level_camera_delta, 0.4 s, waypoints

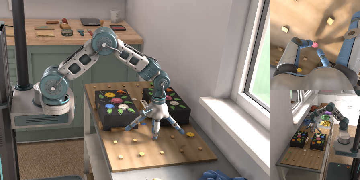R 146 789 1272, 0 100 0, 0 0 100, 26, tips 0 -22 158, 124 0 138, 0 22 157, -124 0 138. Base. Camera 837, 3 42 91, 100 -7 0

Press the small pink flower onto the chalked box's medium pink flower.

R499507500500500500501i500500500m500500500r501500500 B500500500
